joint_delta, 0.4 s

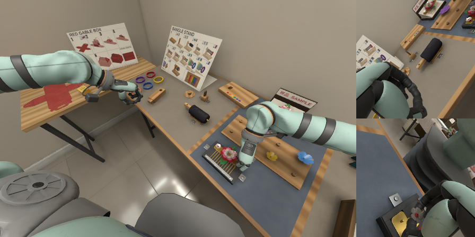R joints 79 50 -77 104 -97 104 45, 367 -121 840, 0 0 -100, -98 20 0, 3, tips 14 27 90, 15 47 91, 5 37 56. L joints 45 113 -37 126 126 -47 1, 421 317 992, 0 0 -100, -76 65 0, 0, tips 14 -33 90, 16 -42 91, 6 -37 57. Torso joints 202. Base. Camera 162 29 1315, 57 24 -79, 32 -94 -6

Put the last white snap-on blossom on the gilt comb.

R486488498470509502544498t500503499i500498499m500500500 Lt501499499i501502499m500500500 B500500500
